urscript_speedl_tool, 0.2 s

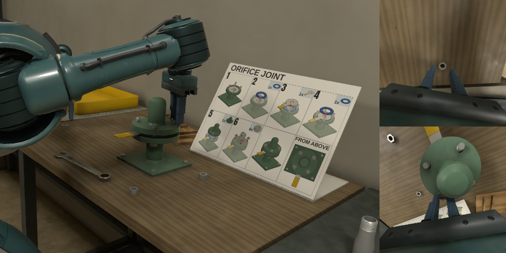R -13 280 1047, 1 100 0, -52 1 85, 18. L -396 374 1308, 4 100 -7, -87 0 -48, 34. Base. Camera 412, 2 28 96, 100 -8 0

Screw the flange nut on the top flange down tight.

speedl(in_tool([0.001, -0.012, 0.001, -0.01, 0.01, 2.26]), a=5) # right
rq_move(219) # right
speedl(in_tool([0.000, 0.000, 0.000, 0.00, 0.00, 0.00]), a=5) # left
rq_move(176) # left
set_base([0.000, 0.000, 0.00])
